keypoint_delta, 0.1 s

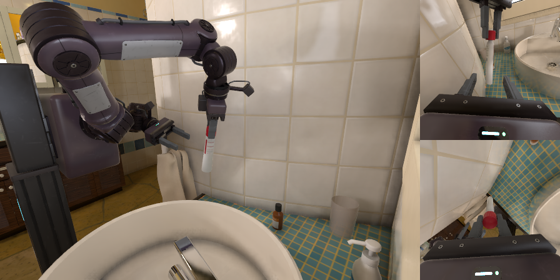R -3 142 613, -14 91 39, 8 40 -91, 30. L -112 196 700, 84 33 -43, -53 32 -79, 60. Camera 451, -1 27 96, 100 4 0

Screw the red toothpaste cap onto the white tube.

R546499483505513480512502491 L487494506499501500500501500
